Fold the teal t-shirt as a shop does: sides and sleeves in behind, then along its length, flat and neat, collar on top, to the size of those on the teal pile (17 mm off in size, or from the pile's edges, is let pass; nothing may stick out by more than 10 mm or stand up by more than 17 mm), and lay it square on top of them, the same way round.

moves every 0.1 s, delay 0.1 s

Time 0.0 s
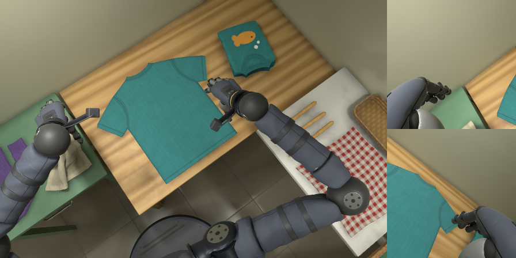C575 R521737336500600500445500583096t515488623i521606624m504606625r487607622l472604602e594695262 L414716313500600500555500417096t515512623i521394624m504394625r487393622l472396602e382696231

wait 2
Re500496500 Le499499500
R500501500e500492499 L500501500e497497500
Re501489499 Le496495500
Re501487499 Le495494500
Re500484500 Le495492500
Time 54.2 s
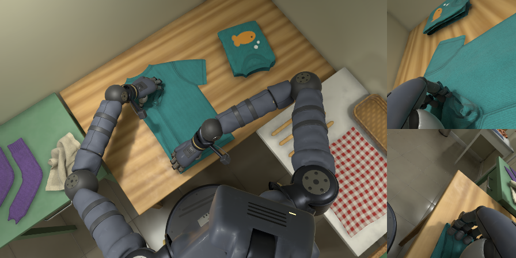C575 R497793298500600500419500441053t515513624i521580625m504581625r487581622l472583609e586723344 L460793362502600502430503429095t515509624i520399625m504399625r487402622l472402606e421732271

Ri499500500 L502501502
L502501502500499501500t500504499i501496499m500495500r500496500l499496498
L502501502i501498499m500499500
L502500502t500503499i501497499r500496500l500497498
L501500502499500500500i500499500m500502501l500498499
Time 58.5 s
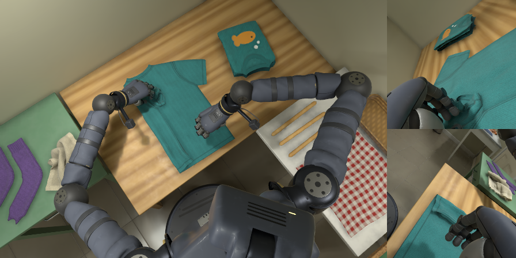C575 R519773325499600500416500446030t515525624i521569626m504569625r487570622l472572610e615709337 L457787358515598514428520433014t515466623i521438625m504436625r488438622l472436609e414735261

R515494536500502500500 L500513500
R512495536500502500500 L500509500t500501500
R511497535 L501505500t500503500i500497500m500497500r500497500l500497500
R508497534500501499500 L501503501499500502500t500504500
R505498533500502499500 L502502501498500503500t500505500i500497500r500497500l500497500
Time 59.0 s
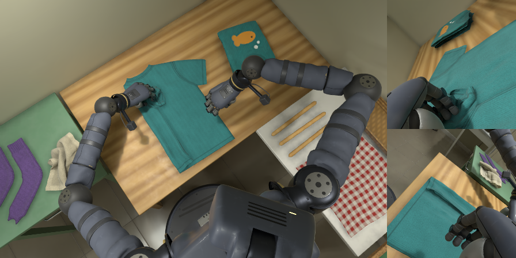C575 R527770345499600500415499448030t515525624i521569626m504569625r487570622l472572610e619707335 L457792358515598514428520433021t515470625i521435626m504435625r488435622l472433609e416738261

R502498533 L502502502497500503500t500507500i500497500m500497500r500496500l500497500
R501500533500502500500 L503502502497500502500t500507500i500497500m500497500l500497500
R498500533500502500500e486499508 L503501502498500502500t501509500i500496500m500496500r500496500l500495500
R495501534500502500500e483499509 L502501502498500502500t501509500i500496500m500497500r500497500
R492501535501503500500e480500510 L502501502t501510500i500495500m500495500r500495500l500495500
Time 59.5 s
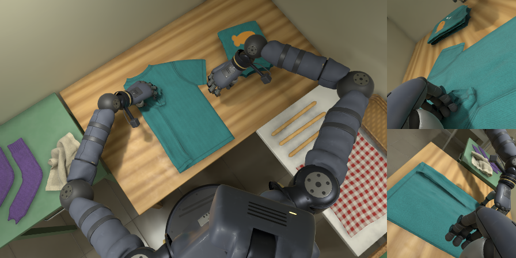C575 R528770362500600499413500451030t515525624i521569626m504569625r487570622l472572610e614708338 L458793359510599510427514433032t514477624i521430626m504430625r488429622l472427609e417736264

R491502535 L502501502499500502500t501509500i500496500m500496500
R490502533500502500500 L502501502499500502500t500510500i500496500m500495500r500495500l501496500
R490503529500502500500 L502502502498500501500t500509500i500496500m500496500r500496500l501496500
R490503525 L503502502499500501500t500508500i500496500m500496500r500495500l500495500
R490503521501502499500 L502501502499500501500t500508500i500495500m500496500r500496500l500495500
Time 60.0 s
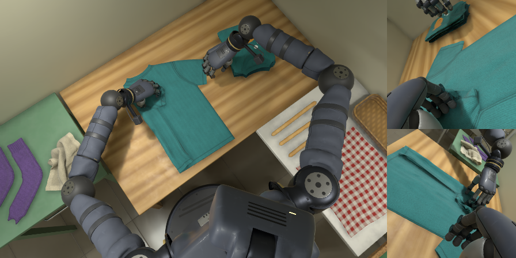C575 R524771380499600499411499454030t515525624i521569626m504569625r487570622l472572610e601709343 L459793360507599507427510432050t515488624i521423626m504423625r488422622l473421609e418735267

R491502517 L502501502499500501500t501507500i500495500m500496500r500496500l500496500
R493501513 L502501502499499501500t501507500i500495500m500495500r500496500l500496500
R496501509 L502501502t501506500i500496500m500495500r500495500
R498501505 L502501502t501507500i500494500m500494500r500494500l500495500
R498501502 L503501502499500501500i500494499
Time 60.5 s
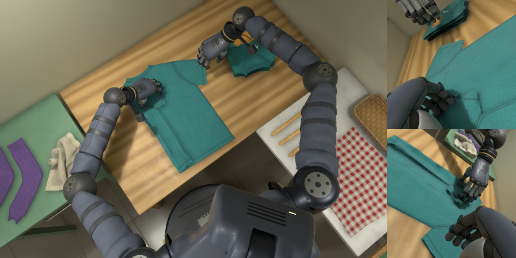C575 R520772389500600500410500456030t515525624i521569626m504569625r487570622l472572610e592711346 L461793361505600505428507432064t515495624i521417626m504416625r488416622l472413609e420734269

R499500501 L503501502t500507500i500492499m500495500r500495500l501498500
L502501502i500495500l500497499
L502501502500500500500t500506500i500496500m500495500r500495500l500496498
L502501502
R500500500 L502501502t500506499i500497500m500494500r500495500l500494498
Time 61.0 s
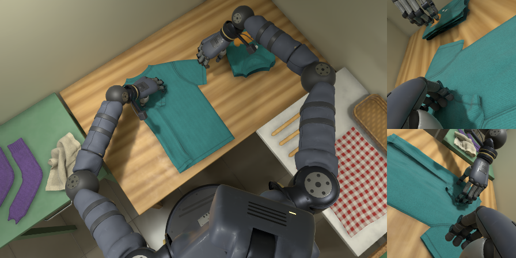C575 R519772389500600500410500456030t515525624i521569626m504569625r487570622l472572610e591711346 L462793362504600504427506431079t515502624i521407625m504410625r487409622l473409609e421734270

L502501502500500500500m500495500
L502501502t500505499i500496500m500493500r500495499l499493497
L502501502499500501500t500504500i500497500m500493500
L502501502t500504500i500496500m500493500r500496500l499495498
L502501502t500504500i500497501m500493500r500497500
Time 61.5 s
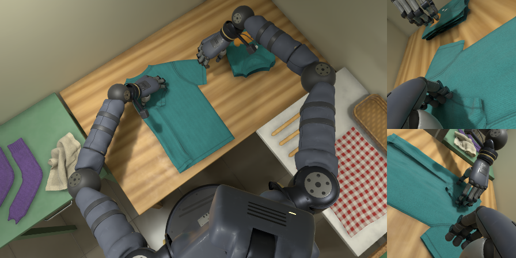C575 R519772389500600500410500456030t515525624i521569626m504569625r487570622l472572610e591711346 L463793363503600503427505431091t515508623i521402625m504402625r487402621l473404606e423734272

L502501502t500504498i500496500m500492499r500496500l500495498
L502501502t500504498m500493499r500497500l500497498
L502501502t500505498i500496499m500497500r500495500l500496498e501497503
L502500502m500501501
L502500502
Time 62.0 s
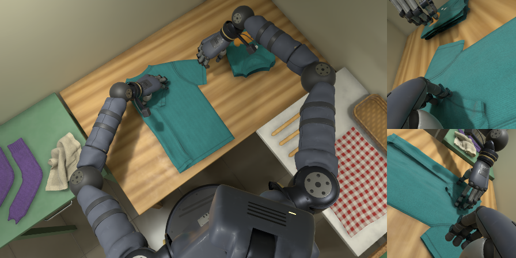C575 R519772389500600500410500456030t515525624i521569626m504569625r487570622l472572610e591711346 L464794364503600503427504431096t515514622i521398626m504392625r487396622l472399604e424733273

L502500501500500500500t501499500
Lt501497501
Lt501495501
L500500500t500494502
Lt500494502
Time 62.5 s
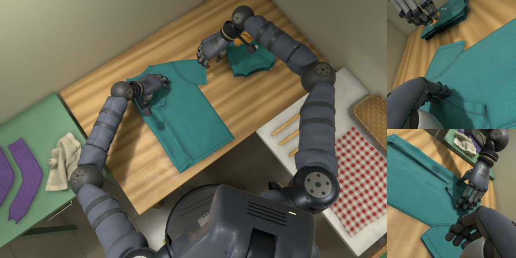C575 R519772389500600500410500456030t515525624i521569626m504569625r487570622l472572610e591711346 L465793365503600503427504431096t516513622i522394624m504394626r487393621l472396602e424732274

Lt500495501
hold
Lt500498500
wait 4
Lt499498501
hold
hold
Lt500499500
hold
hold
hold
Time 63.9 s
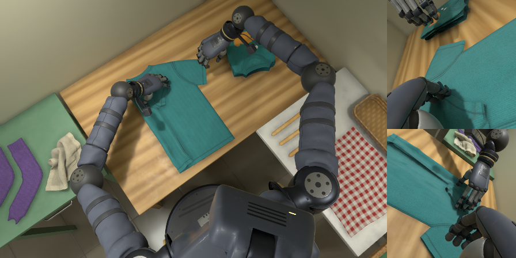C575 R519772389500600500410500456030t515525624i521569626m504569625r487570622l472572610e591711346 L465793365503600503427504431096t516509623i522394624m504394626r487393621l472396602e424732274

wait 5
L500498500
L500495500
L500491500
L500488500t499502500
L500485500t499503500
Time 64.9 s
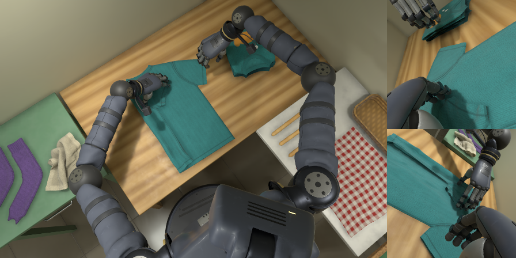C575 R519772389500600500410500456030t515525624i521569626m504569625r487570622l472572610e591711346 L465790365503600503427504431096t515509623i522394624m504394626r487393621l472396602e423731274

L500484500t500492501i499508501m500504499r500505500l500503502
L500488498t500483501i500516501m500512499r500512500l500509505
L502492496i500514501m500512500r500512500
L503491493499501501500t500487500i500511500m500513500r500512500l501509504
L505486490498501502500t500486500i500512500m500513500r500512500l501509503
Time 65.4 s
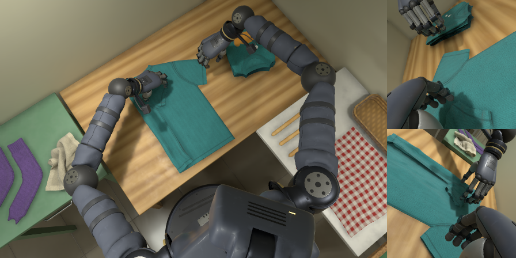C575 R519772389500600500410500456030t515525624i521569626m504569625r487570622l472572610e591711346 L465785364503600503427504432072t515495624i521410626m504406625r487405621l472404607e421729273

L508484487498501502500t500486500i500511500m500512500r500512500l501510502
L511485484499502501500t500487500i500511500m500512500r500512500l500512501
L513489483499502501500t500491500i500512500m500512500r500512500l500511500
L515493483499502500500t500499500i500506500m500512500r500512500l500510500e493494495
L518495484499502500500t500499500i500506500m500505500r500505500l500509500
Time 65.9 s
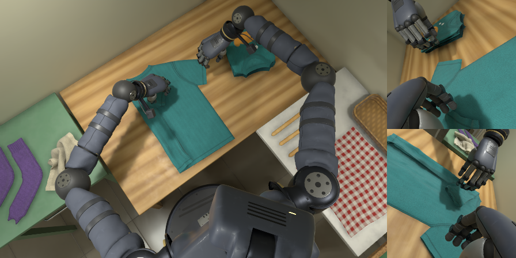C575 R519772389500600500410500456030t515525624i521569626m504569625r487570622l472572610e591711346 L471778356500600500425500434035t515477624i521428626m504425625r487425622l473422609e417725271

L521496485500502500500t500498500m500504500r500504500l500504500
L524497485500502500500t500492499i500506499m500501500l500503500
L525497486500502500500t500498500i500501500m500502500
L527497487500502500500t501492498i500504499m500502499
L528497487500502500500t500502500i500498500m500501500
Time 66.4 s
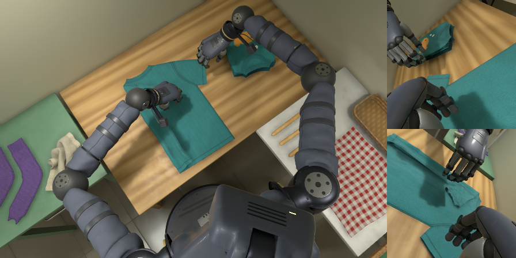C575 R519772389500600500410500456030t515525624i521569626m504569625r487570622l472572610e591711346 L482776348499600500423500436025t515473624i521433625m504431625r487431622l473429610e416724270

L529498487500502500500
L529499487499502500500
L530499487499502499500
L529498487500502499500
L528499487500502500500e508499508
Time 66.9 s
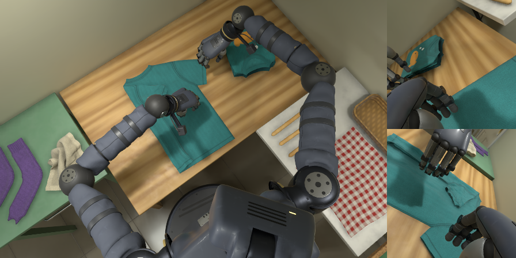C575 R519772389500600500410500456030t515525624i521569626m504569625r487570622l472572610e591711346 L500775341500600500420500440027t515474624i521432625m504432625r487431622l473429610e421726274

L527500487500502500500
L526500486
L525500485500501500500
L524502485500501500500
L525504485500502500500
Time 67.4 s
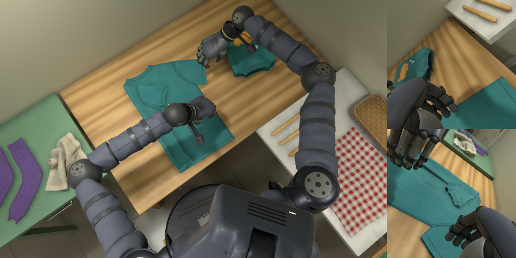C575 R519772389500600500410500456030t515525624i521569626m504569625r487570622l472572610e591711346 L512775334500600500419500441027t515474624i521432625m504432625r487431622l473429610e424726277

L525505486
L524505486
L524505485500501500500
L523506485
L520506488500501500500
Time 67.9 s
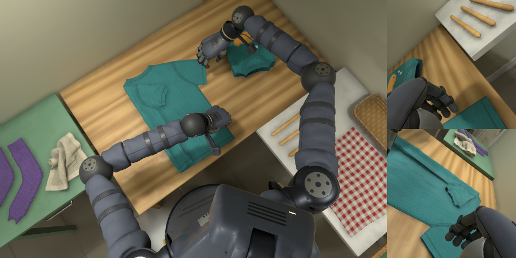C575 R519772389500600500410500456030t515525624i521569626m504569625r487570622l472572610e591711346 L525777326500600500418500443027t515474624i521432625m504432625r487431622l473429610e431730281

L516505491
L511503493
L506502495
L503501498
hold
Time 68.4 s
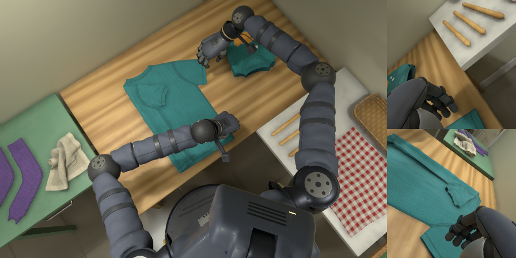C575 R519772389500600500410500456030t515525624i521569626m504569625r487570622l472572610e591711346 L532780322500600500417500444027t515474624i521432625m504432625r487431622l473429610e436733282

hold
hold
R498501502t501502500i500497500m500499500r500498500l500498500 L500501500t500498500i500501500r500502500l500502500
R496503504t501509498i500494498m500497499 L501502499t501488497i500506498m500503499
R492505507500500501500t500503500i500497500m500499500 L502504499t500497500i500502500m500501500
R489508511t501509498i500495499m500497499 L503506499501501499500t501488497i500506499m500504499e501501500
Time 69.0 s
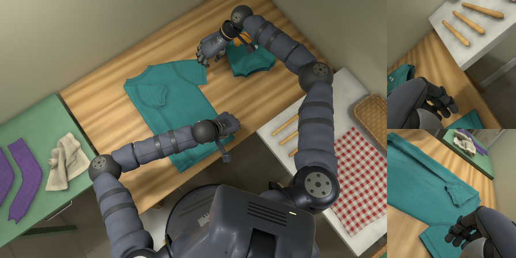C575 R518773391500600500410500456022t515530623i521565625m504567625r487568622l472570610e589711346 L532780322500600500417500444019t516468623i521435624m504433625r487432622l473431610e436733282

R488511514499499501500t500496502i500503501m500500501 L504508499t500502501i500499501m500500501
R487512514t500496501 L503509499t499506502i500498501
R487514513500499500500t499494501 L503510498500500499500
R489515511 L503510499
R492514508500499501500 L502509499501500499500t500502500
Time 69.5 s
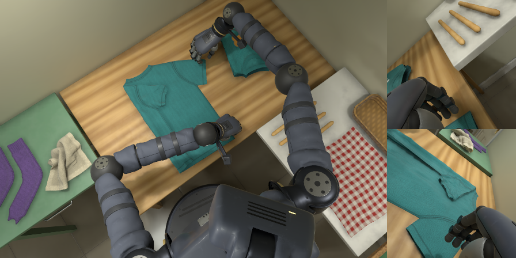C575 R511780398499600499411498455026t515526624i521567626m504567626r487568622l472570610e569716346 L534785322501600501417501444023t515472625i521434626m504434625r487433622l473431610e438736281

R495512507 L501507499
R496510504e453504491 L501507499
Re467501492 L500508500
L500508500
R502500501 L500506500
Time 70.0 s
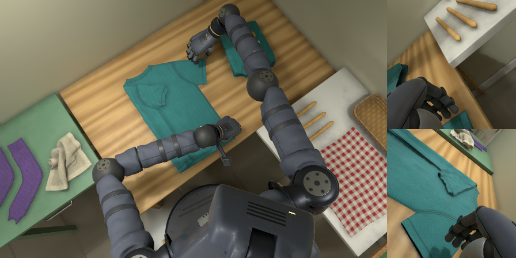C575 R509784400498600499411497454026t515526624i521567626m504567626r487568622l472570610e552718343 L535789322502600501417502444024t515473624i521434626m504434625r487433622l473431610e438738280

hold
hold
L500499499500500499500
hold
L500500500
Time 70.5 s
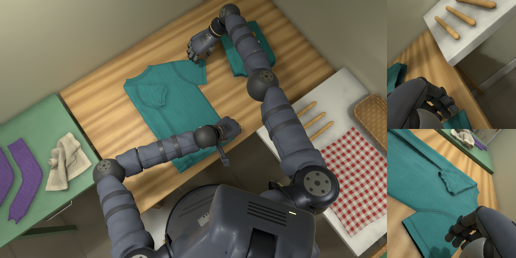C575 R510784400498600499411498454026t515526624i521567626m504567626r487568622l472570610e552718343 L535790322503600502417503445024t515473624i521434626m504434625r487433622l473431610e438739280

hold
R500500501e513499502
R499500501501502500500e525501506 L499501501
R500502500501504501500e531502507
R499500502502506502500 L500502500
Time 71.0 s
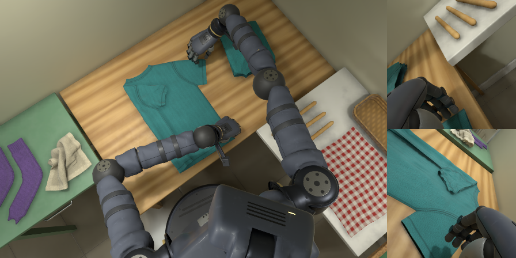C575 R509784400498600500410498456026t515526624i521567626m504567626r487568622l472570610e557718344 L534790322503600502417503444024t515473624i521434626m504434625r487433622l473431610e438739280

R499503502502506501500
R498503502502507502500 L500502500
R498505501502507502500
R500506501502507502500 L500502500
R500507501502507502500
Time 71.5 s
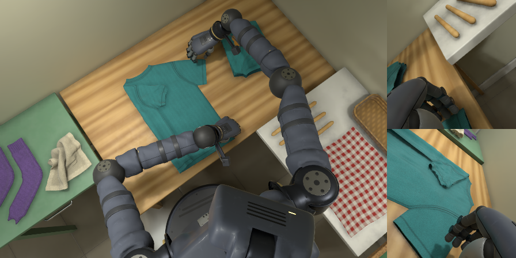C575 R509786401495600504406497467026t515526624i521567626m504567626r487568622l472570610e570719346 L535791322503600502417503444024t515473624i521434626m504434625r487433622l473431610e438739280

R500508500502507501500 L500502500
R499509500502505501500
R500509500502503501500 L500502499
R500509500
R500507500 L500502500
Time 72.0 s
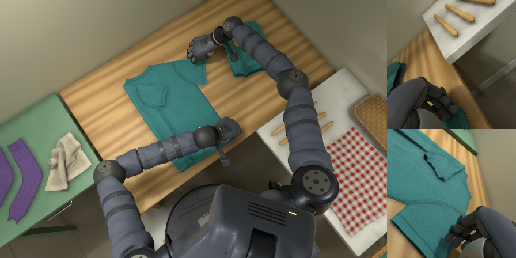C575 R509791402494600508403496475026t515526624i521567626m504567626r487568622l472570610e576722345 L535793322503600502417503445024t515473624i521434626m504434625r487433622l473431610e438740279

R500505500 L500502500
R500504500 L500503500
R500503499 L500502500
R499503499 L500502500
R500502500 L500502500
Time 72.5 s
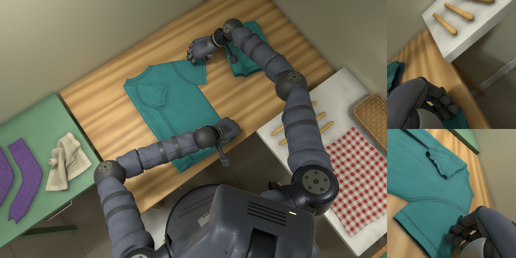C575 R509793402494600508403496475026t515526624i521567626m504567626r487568622l472570610e575724345 L535794322503600502417503445024t515473624i521434626m504434625r487433622l473431610e439740279

R500502500 L500502500
hold
Lt501500500
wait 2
R499501500i500499499m500499499r500496500l500496500 L499502499i500501500m500501500r500504500l500503500
Rt501510498i500494498m500496498r500493500l500493500 L498502499t501490498i500506499m500503499r500507500l500506500
R498501499t502522494i500488497m500493498 L498502499t503477493i499513496m500507498
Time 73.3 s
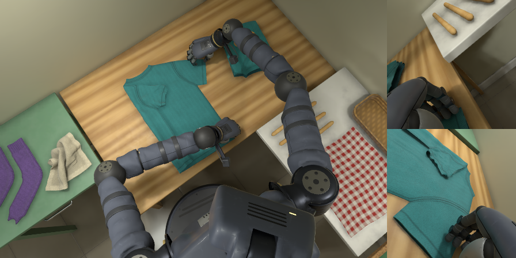C575 R508794402494600508403496475026t515526624i521567625m504567625r487567622l472569610e575724345 L535794322502600502417503445024t515473624i521434626m504434625r487434622l473432610e439740279

R497501499t504533487i499483495m500491497 L498501498t504466486i499518493m500510496r500504500l500504500
Rt504528487i499485495m500492497r500498500l500498500 L498500498t504472487i499515494m500509497r500503500l500503500
R498500500i500487495m500493498r500497500l500497500 L498500498t503478489i500514495m500506498r500503500l500503500
R497500499t503516492i500485494r500496500l500496500 L497500498i500516494m500505498r500503500l500503500
R496500499t502516492i499484494m501495499r500496500l501496500 L497500498t503478488i499518493m501506498r500503500l500503500
